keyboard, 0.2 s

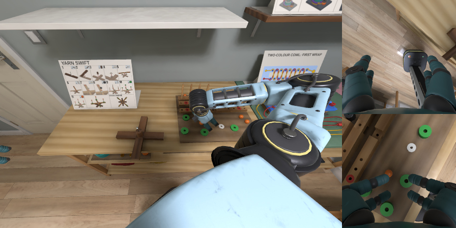R 184 497 357, 38 90 23, 51 0 -86, 31, tips 19 -24 109, 19 24 109, -19 24 109, -19 -24 109. L -498 303 70, 0 100 0, 80 0 60, 112, tips 19 66 131, 19 -66 131, -19 -66 131, -19 66 131. Base. Head -37 51. Camera 585, 0 77 63, 100 0 0

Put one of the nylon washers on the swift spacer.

R> d37 r2 k1 e8 j1
